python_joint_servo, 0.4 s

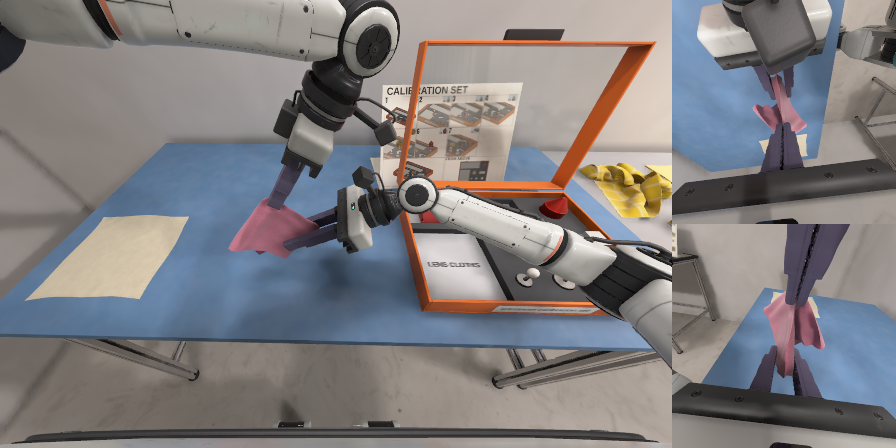R joints 60 33 -71 101 102 -43 -41, 443 91 109, 1 89 -47, 100 -1 0, 26. L joints 120 4 -109 82 111 -108 -22, 445 103 215, 1 50 -87, -100 2 0, 2. Torso joints 350. Base. Head 0 48. Camera 149 0 477, 67 0 -74, 0 -100 0
right.servo_j([1.046, 0.577, -1.236, 1.768, 1.778, -0.745, -0.717])
right.gripper.move(0.026)
left.servo_j([2.089, 0.078, -1.909, 1.432, 1.942, -1.877, -0.392])
left.gripper.move(0.002)
torso.move(0.350)
base.move(0.000, 0.000, 0.000)
head.move(-0.001, 0.836)

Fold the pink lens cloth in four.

right.servo_j([1.010, 0.571, -1.219, 1.769, 1.790, -0.706, -0.753])
left.servo_j([2.107, 0.046, -1.939, 1.420, 1.949, -1.888, -0.394])
left.gripper.move(0.000)
torso.move(0.349)
